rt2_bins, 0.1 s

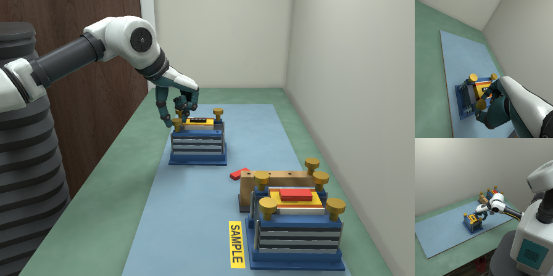R 394 -296 121, 1 0 -100, 97 26 1, 14, tips 17 27 123, 15 67 125, 7 45 70, -10 42 62, -21 40 56. Base. Camera 120 -961 398, 43 80 -41, 88 -47 -1

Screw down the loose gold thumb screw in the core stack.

0 128 128 128 128 128 128 214 123 130 128 133 127 128 128 128 128 128 128 128 128 128 128 128 128 128
